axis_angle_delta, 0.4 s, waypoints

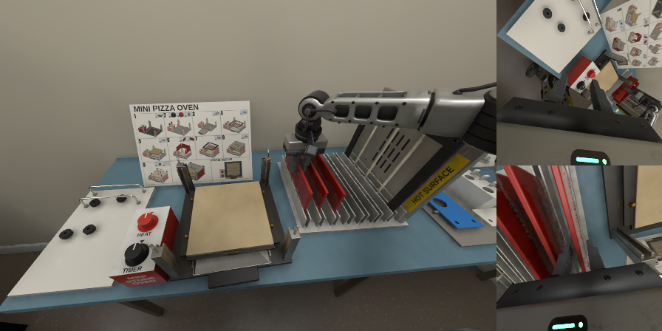R 495 -229 971, 0 -1 -100, 6 100 -1, 28. L 323 415 1135, 31 -40 -86, 48 -72 50, 43. Base. Head -8 42. Camera 123 -11 1343, 74 -10 -67, -14 -99 0

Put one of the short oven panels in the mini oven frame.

right position: 0.0 0.0 -1.6; rotation: 0.42 -0.90 0.07 0.1
left position: 0.0 0.0 0.0
base: 0.0 0.0 0.0
head: 0.1 -0.2
